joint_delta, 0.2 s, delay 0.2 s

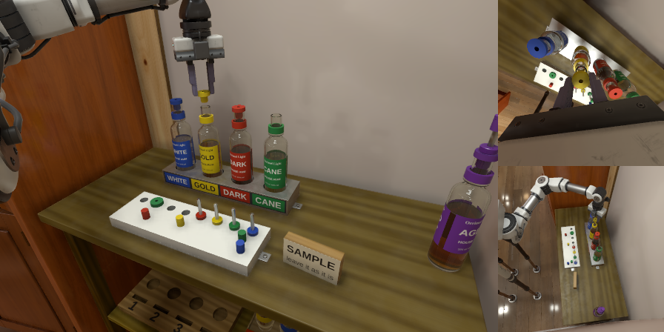R joints -58 101 81 91 79 99 100, 767 104 284, 0 0 -100, 71 -71 0, 30. Torso joints 649. Base. Camera 176 -319 457, 78 40 -48, 44 -90 -4

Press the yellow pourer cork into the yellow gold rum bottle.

R499489511507511489499470 B500500500
